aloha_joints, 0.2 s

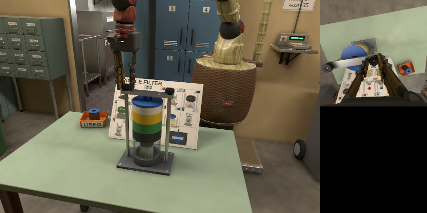R joints 41 36 21 62 0 61 153, 578 -482 326, 0 0 -100, -25 -97 0, 29. Torso joints 305. Camera 1337 -331 572, -92 -3 -40, -5 100 4
[0.723, 0.622, 0.359, 1.087, -0.002, 1.068, 2.676, 0.22, 0.305]

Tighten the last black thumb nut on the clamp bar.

[0.722, 0.623, 0.358, 1.086, -0.002, 1.071, 2.921, 0.15, 0.305]
